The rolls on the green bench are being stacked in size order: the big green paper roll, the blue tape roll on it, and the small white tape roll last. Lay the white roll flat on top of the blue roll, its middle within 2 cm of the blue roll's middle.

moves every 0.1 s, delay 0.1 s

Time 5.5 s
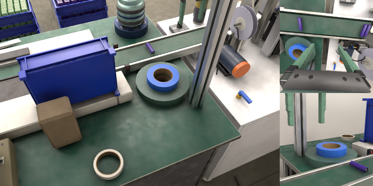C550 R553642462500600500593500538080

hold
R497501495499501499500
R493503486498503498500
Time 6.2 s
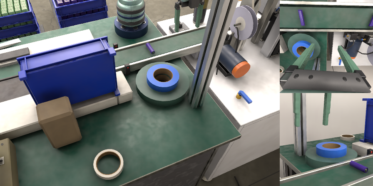C550 R548645450506600493596496529080

R490513446491506494500
R488513445490506495500
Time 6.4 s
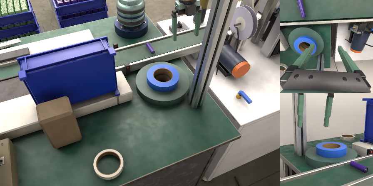C550 R546648439509599487597494524080

R483512446490506495500
R478511447490506496500
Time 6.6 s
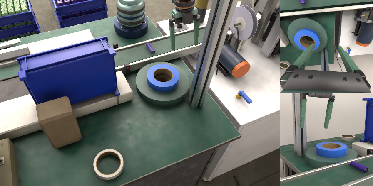C550 R543650428512597480598492521080

R474510449489506497500
R471510450489506497500
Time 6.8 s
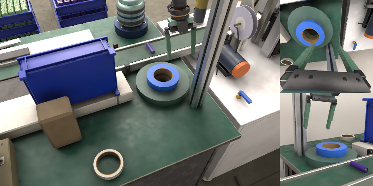C550 R539652418513595473598491517080

R470510450489505498500
R469511450489505499500
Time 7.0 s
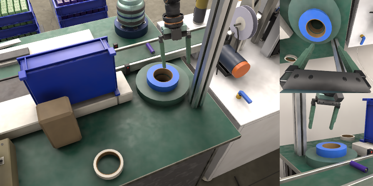C550 R533655408514593465599490513080

R469511451488505499500
R468511452488504500500
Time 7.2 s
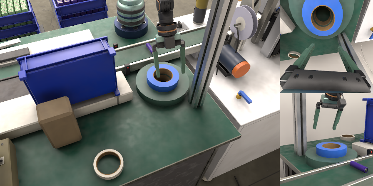C550 R527657398513590458599491511080

R468511452488504500500
R469511452489503501500
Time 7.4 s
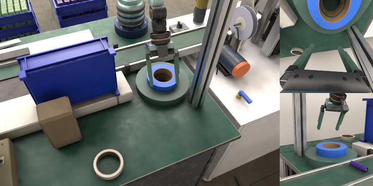C550 R521659388512586450599491509080

R469512452489503502500
R469512452488502502500
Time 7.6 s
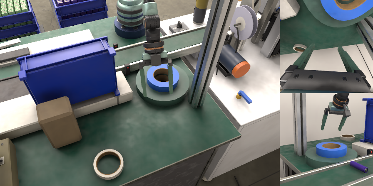C550 R515662378510582444599493507080

R470513453488502502500
R471514453489502503500
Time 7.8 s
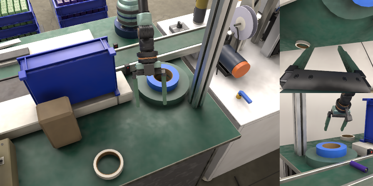C550 R509665368508577437600495506080

R472515452489502503500
R473516452490502503500
